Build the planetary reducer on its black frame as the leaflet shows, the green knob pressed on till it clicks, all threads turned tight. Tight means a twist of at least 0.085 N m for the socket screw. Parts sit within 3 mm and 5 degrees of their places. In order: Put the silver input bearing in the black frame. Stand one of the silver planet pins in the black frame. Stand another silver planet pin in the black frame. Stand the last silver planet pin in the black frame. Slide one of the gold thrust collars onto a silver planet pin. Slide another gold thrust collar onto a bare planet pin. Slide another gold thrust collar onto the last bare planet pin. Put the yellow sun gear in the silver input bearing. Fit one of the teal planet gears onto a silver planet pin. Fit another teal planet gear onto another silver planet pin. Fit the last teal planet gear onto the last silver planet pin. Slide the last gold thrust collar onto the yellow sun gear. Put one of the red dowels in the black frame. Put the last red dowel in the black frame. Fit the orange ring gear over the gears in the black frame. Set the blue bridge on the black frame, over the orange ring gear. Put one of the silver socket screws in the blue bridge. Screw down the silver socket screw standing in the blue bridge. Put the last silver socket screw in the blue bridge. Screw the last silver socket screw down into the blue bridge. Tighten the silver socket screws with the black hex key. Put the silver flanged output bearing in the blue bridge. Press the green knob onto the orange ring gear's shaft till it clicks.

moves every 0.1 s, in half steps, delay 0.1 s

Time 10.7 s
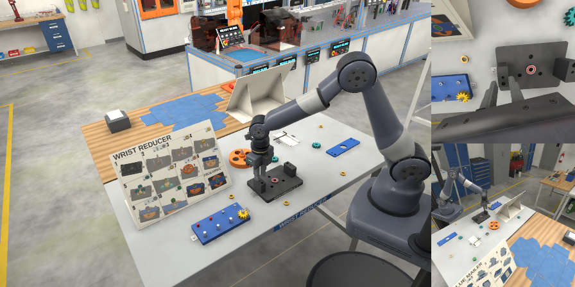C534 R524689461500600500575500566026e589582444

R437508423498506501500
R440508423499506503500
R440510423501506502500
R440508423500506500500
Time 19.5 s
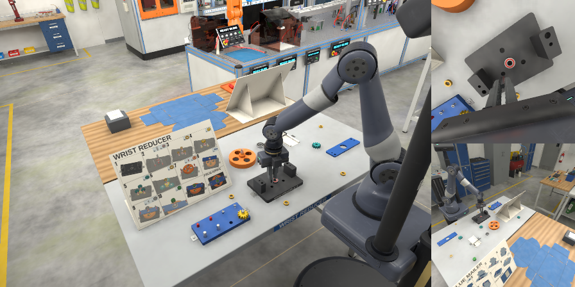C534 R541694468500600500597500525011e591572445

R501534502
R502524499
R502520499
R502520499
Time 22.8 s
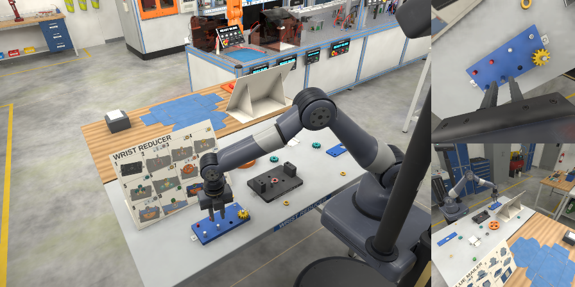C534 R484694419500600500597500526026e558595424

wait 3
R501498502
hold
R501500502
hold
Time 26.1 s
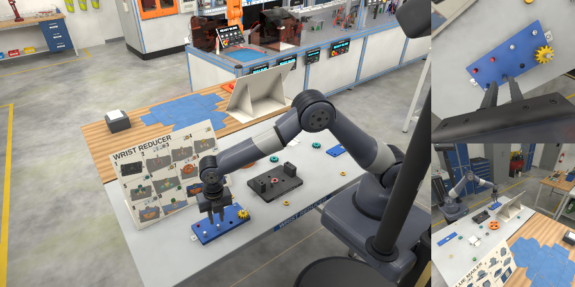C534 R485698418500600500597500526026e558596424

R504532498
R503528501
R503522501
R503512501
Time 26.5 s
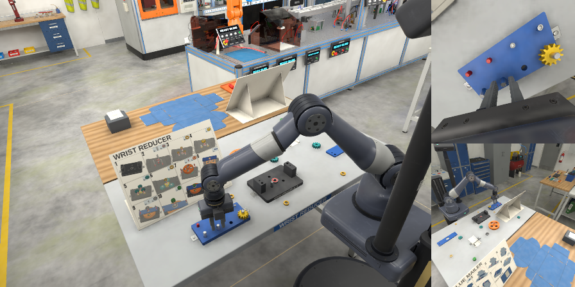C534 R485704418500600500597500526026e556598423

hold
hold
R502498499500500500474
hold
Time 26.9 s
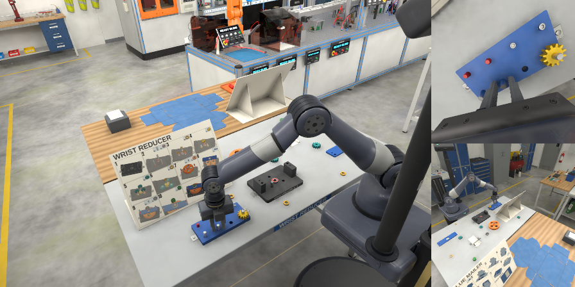C534 R485704417500600500597500526022e555599423

hold
hold
hold
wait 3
R503474501
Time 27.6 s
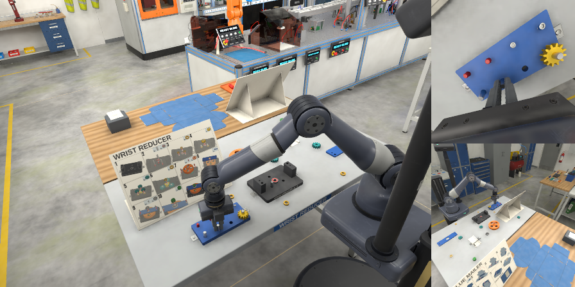C534 R485704417500600500597500526011e555599423

R505448504
R522436524
R544442547
R561460565
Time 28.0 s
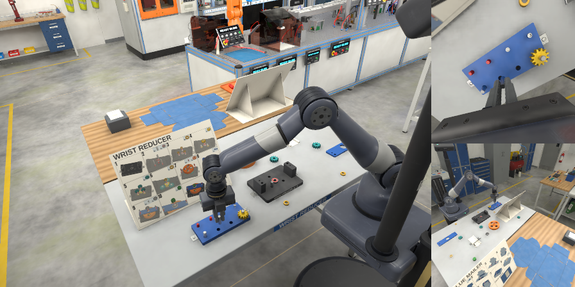C534 R489692423500600500597500526011e563590426

R569478576
R574486581
R575486582
R576486581
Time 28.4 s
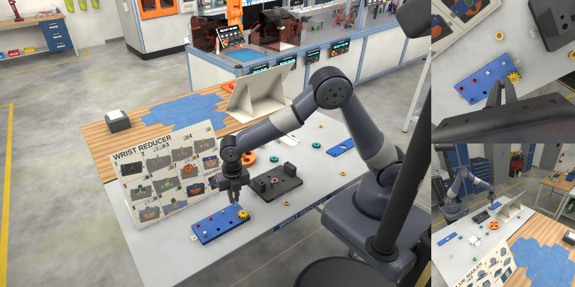C534 R506688442499600500597501526011e574581434

R575486580
R573486579
R575486582
R572486581
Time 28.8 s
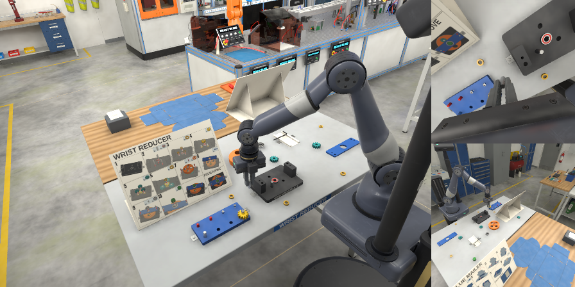C534 R520686458499600500597501526011e585575441

R572486581
R569486581
R568490579
R558516569
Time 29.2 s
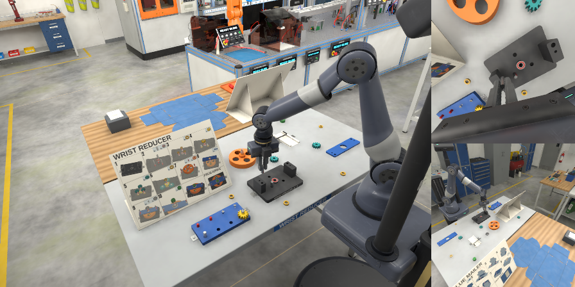C534 R535683476499600500597501526011e594571446

R542542552
R524550530
R508540511500500500500
R503522501
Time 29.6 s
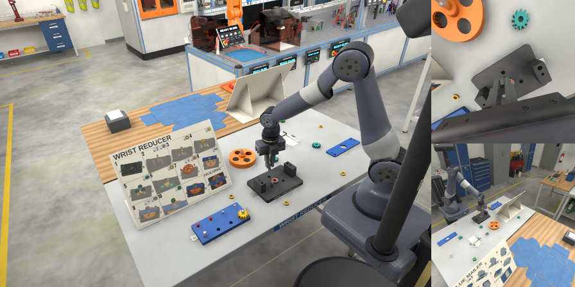C534 R541693484500600500597500526011e591574452

hold
hold
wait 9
R502518499
R502534499
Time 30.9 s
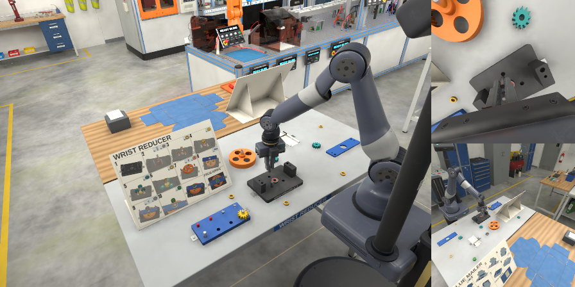C534 R541694484500600500597500526011e590575453

R502534499
R502524499
R502520499
R502520499
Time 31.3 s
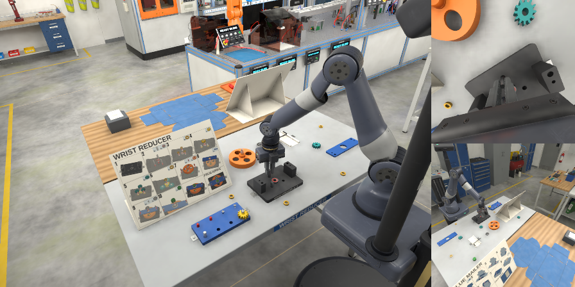C534 R541701484500600500597500526011e586577455

R501514497
hold
hold
R502500499498500501510
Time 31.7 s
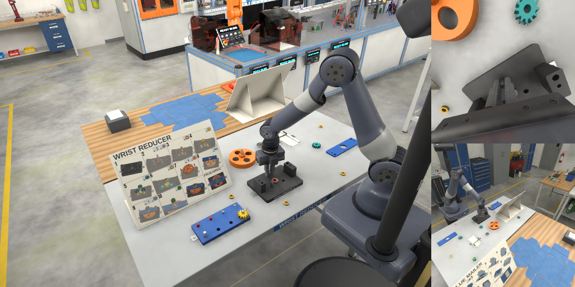C534 R541703484500600501597500525011e585578456

R502500499498500501508
R502500499
R502498499500500500500
hold
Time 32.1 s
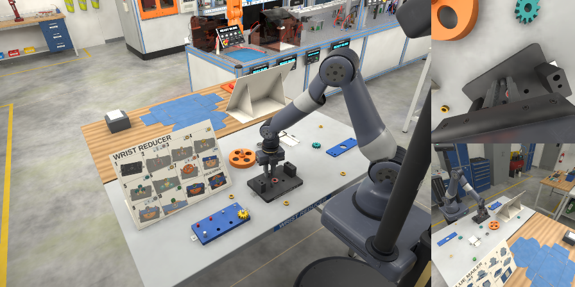C534 R541703483500600500597500525019e585578456

hold
R502476499
R500452496
R490430485
R476424470
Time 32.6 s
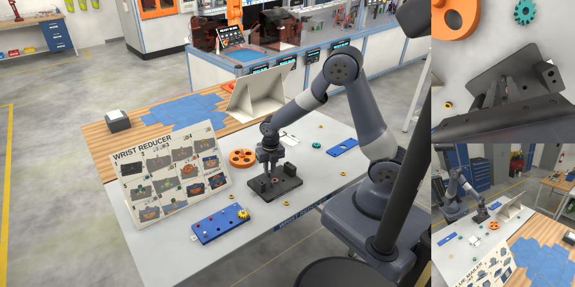C534 R540697483500600500597500525019e590574452

R458450448
R442486431500500500507
R434504425
R431506424
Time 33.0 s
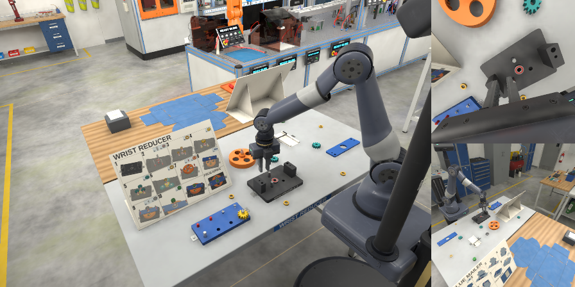C534 R530688470500600500597500526023e587574445

R429506425
R428508427
R428508427
R428506427
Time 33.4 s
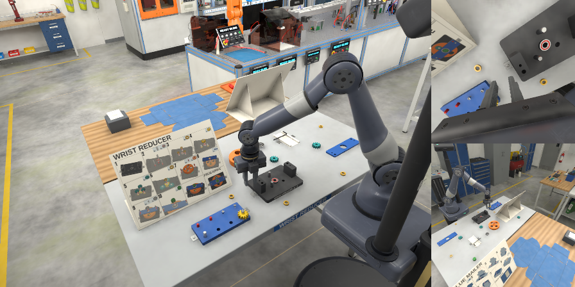C534 R514690453500600500597500526026e577579439

R429506429
R428506430
R427506428
R427506428
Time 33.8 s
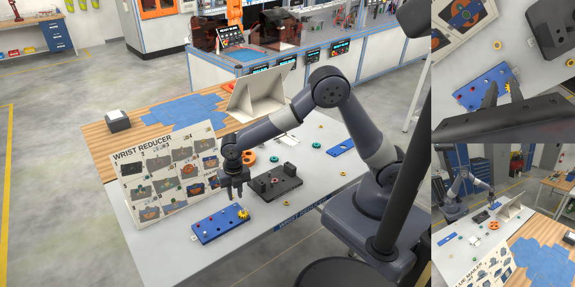C534 R497691437500600500597500526026e566587432

R427506428
R428506430
R431506433
R440506440
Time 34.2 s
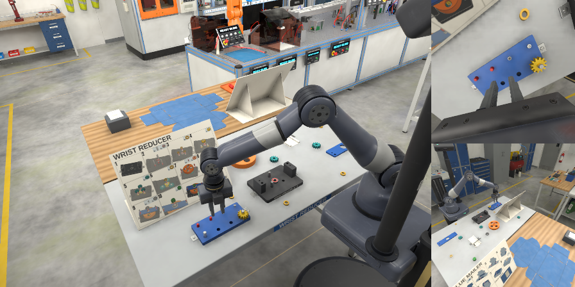C534 R481693421501600500597499526026e556598425

R454504454
R472502470
R488500486
R495498496
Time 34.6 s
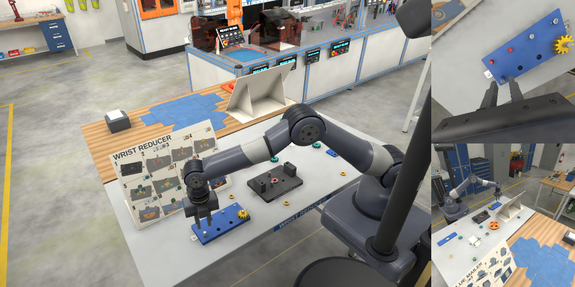C534 R472694412500600500597500526026e551605421

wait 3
R503498501
B500500501
hold
hold
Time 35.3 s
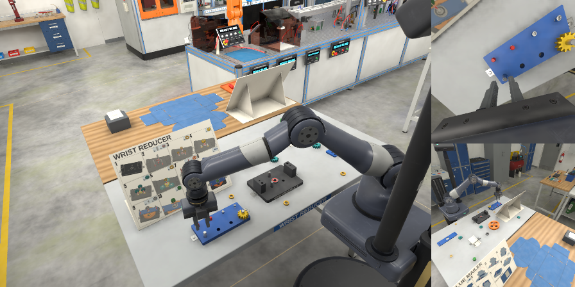C534 R472694412500600500597500526026e551605421

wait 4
R505512497
R509528495
R509534495
R505530497
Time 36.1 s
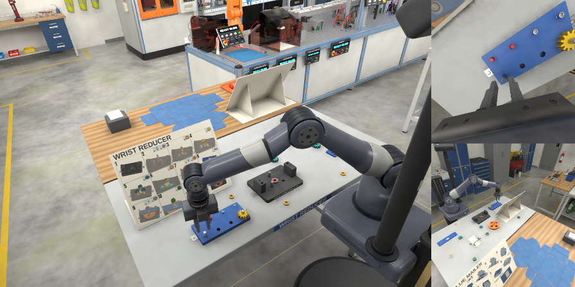C534 R473699411500600500597500526026e550607420

R504526500
R503522501
R503512501
hold
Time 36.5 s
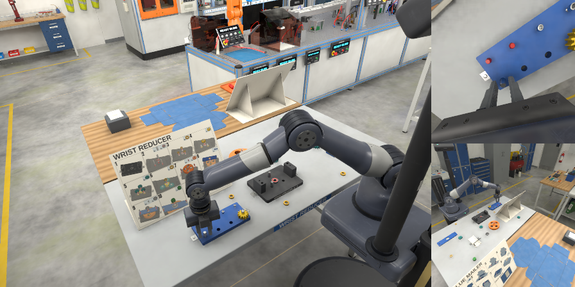C534 R473704411500600500597500526026e549608420

R500498500
R500498500500500500474
hold
hold
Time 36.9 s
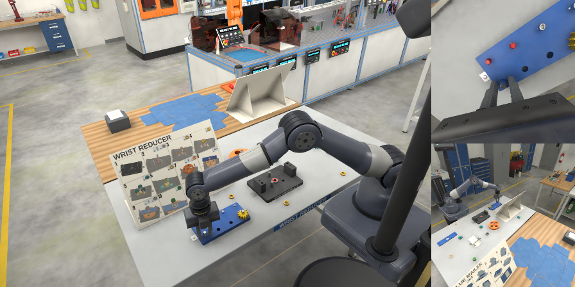C534 R473704411500600500597500526020e549609420

hold
hold
hold
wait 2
R503472501
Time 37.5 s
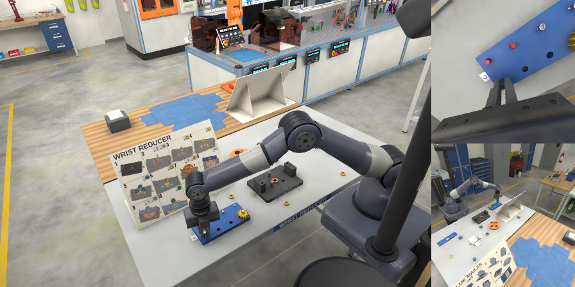C534 R473704411500600500597500526011e549609420

R507448501
R537442500
R569452501
R594468505
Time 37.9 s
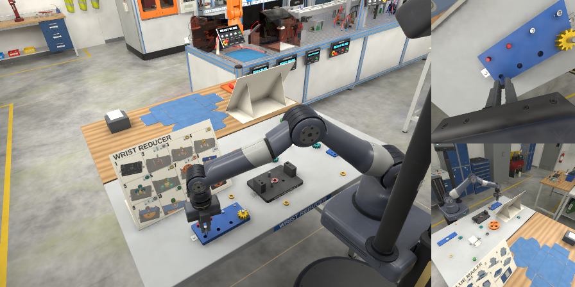C534 R481693411500600500597500526011e557598421

R609490511
R608500523
R603500537
R597500552
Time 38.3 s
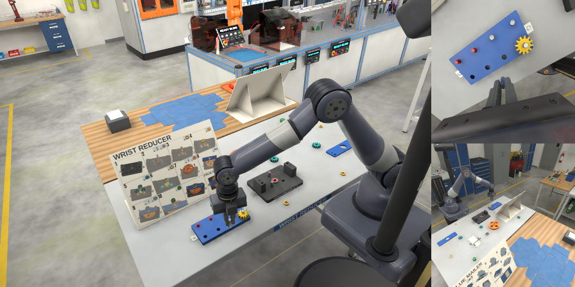C534 R501692415500600500597500526011e571583423

R592500564
R582500574
R575500582
R570500587
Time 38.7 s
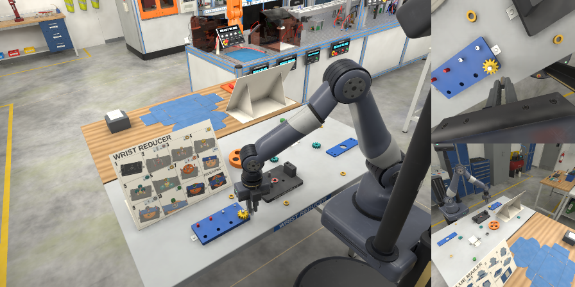C534 R520693430500600500597500526011e582575431

R569500588
R569500588
R570500590
R569500588
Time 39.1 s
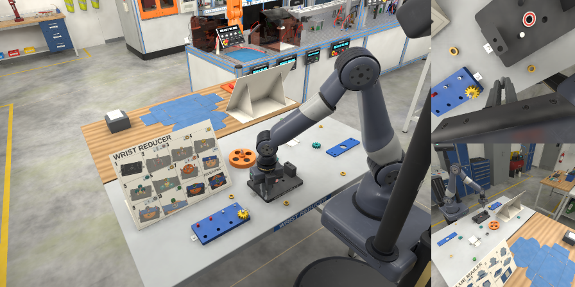C534 R536693452500600499597501526011e591571438

R568500586
R564500584
R561500578
R547500561
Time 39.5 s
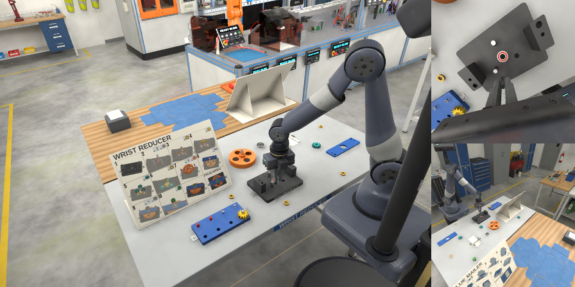C534 R549693468499600500597501526011e598569445

R531498540
R516498521
hold
hold
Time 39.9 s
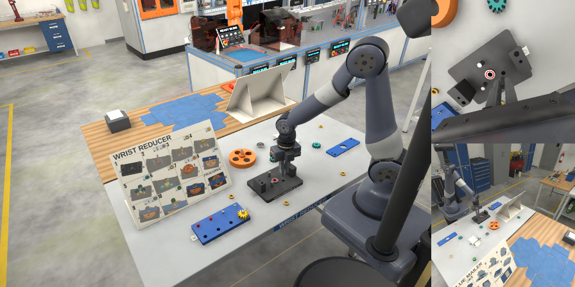C534 R554693476500600500597500526011e600569447

hold
hold
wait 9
R503518501
R503536501
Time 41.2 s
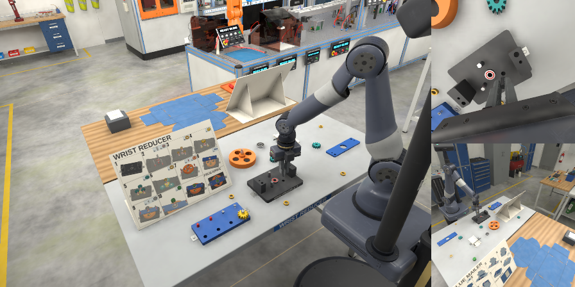C534 R554694476500600500597500526011e598570448

R503534501
R503524501
R503520501
R502520499
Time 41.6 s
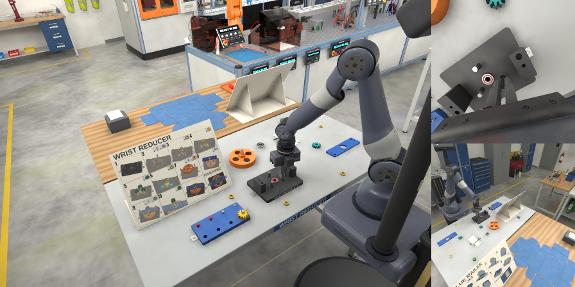C534 R554701476500600501597500525011e594572451

R501514497
hold
hold
R501500497498500501510
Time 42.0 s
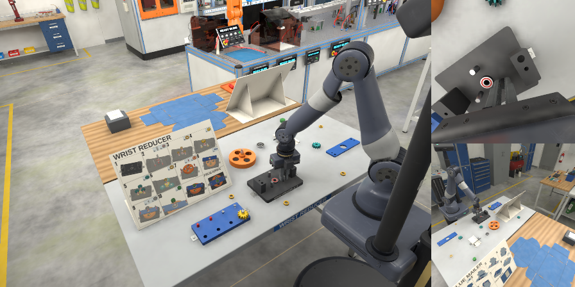C534 R554703476500600501597500525011e593573451

R501500497498500501508
R502498499
hold
hold
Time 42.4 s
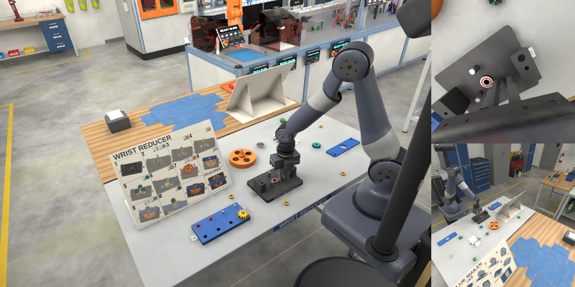C534 R554703476500600500597500526019e593573452

hold
R506478494
R516460487
R543470465
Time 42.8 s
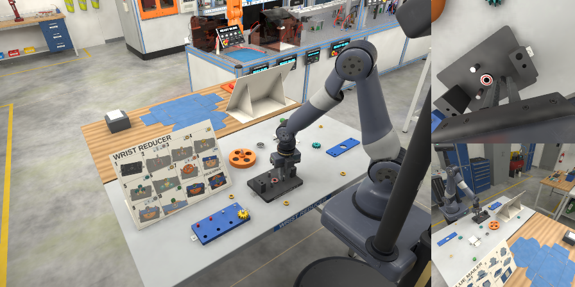C534 R556699475499600500597500526019e597571449

R571490447
R590500448
R597504465500500500517
R602508487
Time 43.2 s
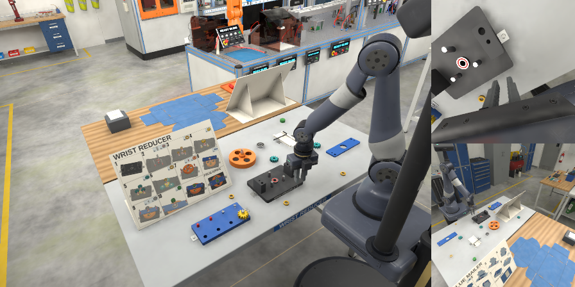C534 R574698465499600500597501525025e609566442

R602508508
R599506528
R597506540
R597506547
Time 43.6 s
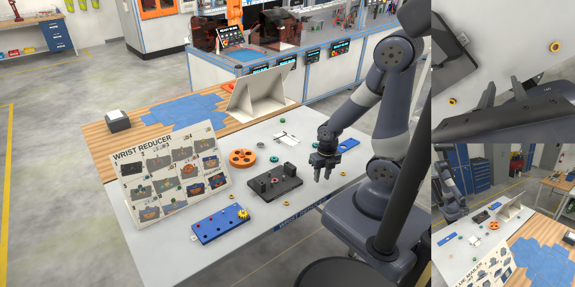C534 R595700470499600500597501525036e618564442

R596506550
R588506548
R582506546
R565504535
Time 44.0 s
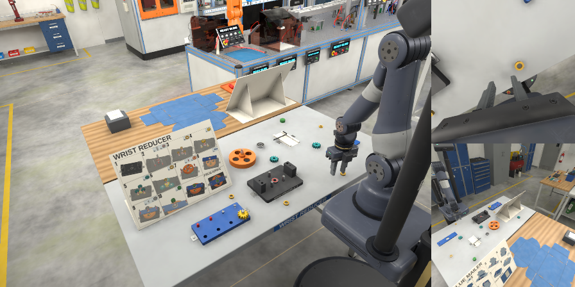C534 R615701480499600500597501525036e623565448

R542502523
R521500514
hold
R503500501499500498500
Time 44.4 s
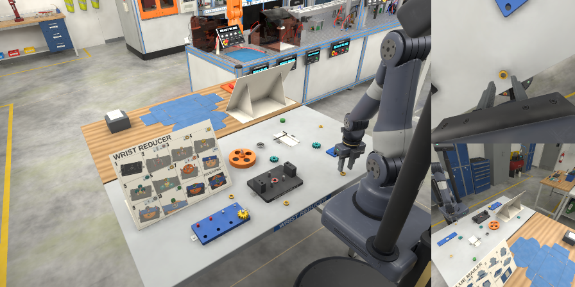C534 R620701483499600501597500525036e625565450

hold
hold
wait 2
R498500501
hold
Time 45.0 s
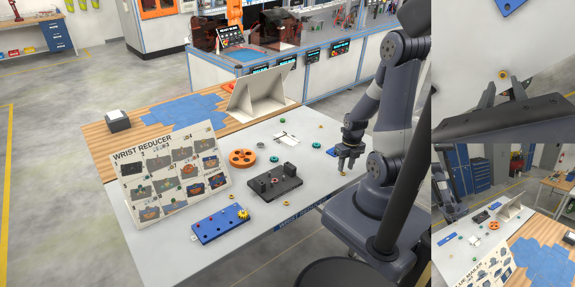C534 R620702483500600500597500525036e625565450

hold
R500500500
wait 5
R500516504
R502532508
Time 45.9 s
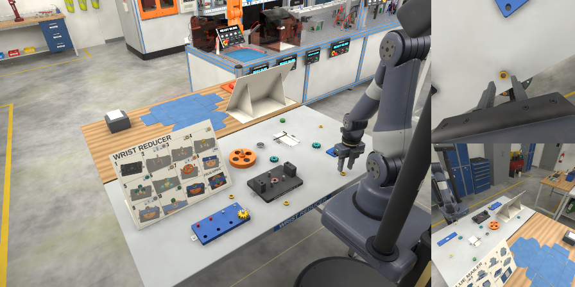C534 R620702484500600500597500525036e625566452

R502534508
R499526503
R500516500
hold
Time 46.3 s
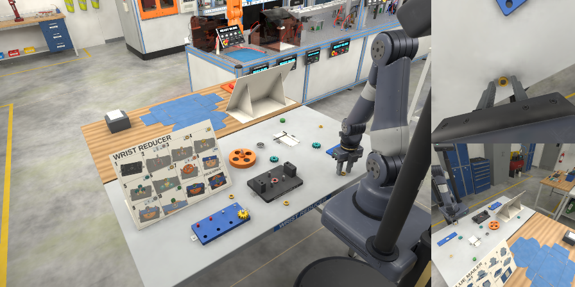C534 R620709485500600500597500525036e623569462

hold
R500500500500498500464
R500500500
R500500500500500500500
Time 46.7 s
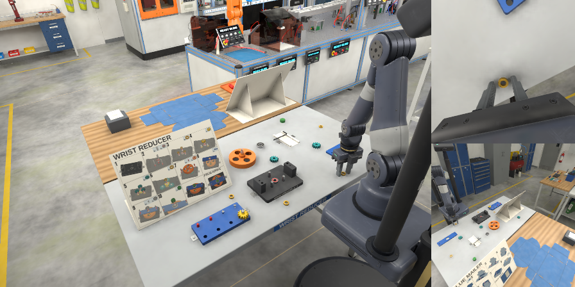C534 R620709485500600500597500526027e623569462

hold
hold
hold
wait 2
R496476497
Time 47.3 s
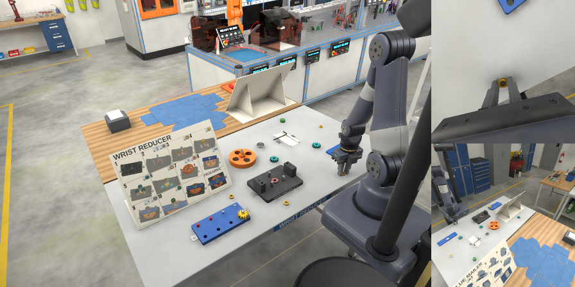C534 R620709485500600500597500526021e623569462

R483456493
R452458483
R419470473
R403480469
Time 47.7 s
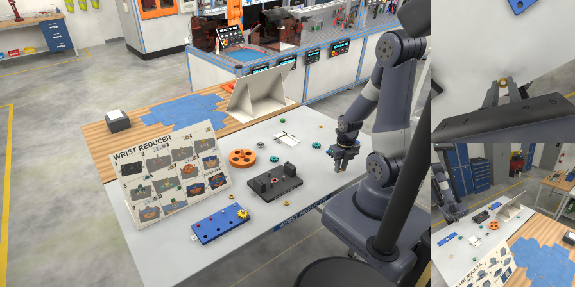C534 R610701481501600500597499526021e621565448

R399486466
R397488465
R397488465
R399488469
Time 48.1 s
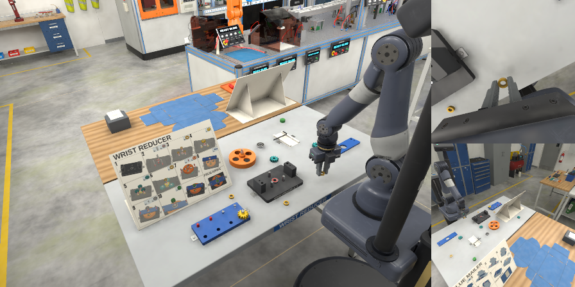C534 R585697472501600500597499526021e615565443

R397488474
R395488487
R394488501
R397488520501502502500
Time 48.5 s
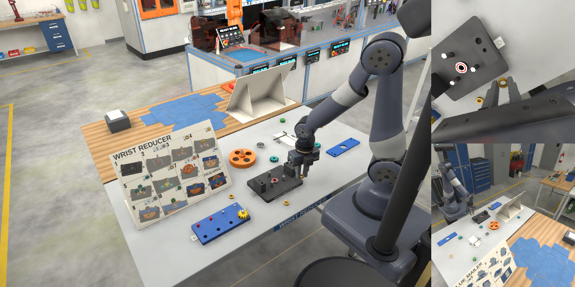C534 R562695470500600500597500526021e605567444

R401488536
R413488550
R428488555
R449490548
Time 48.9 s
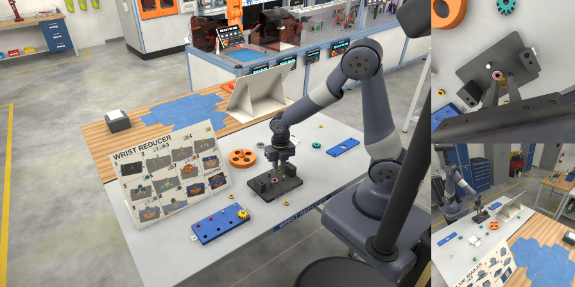C534 R545692479500600500597500525021e594572449

R468494533
R486496517
R496498505
hold
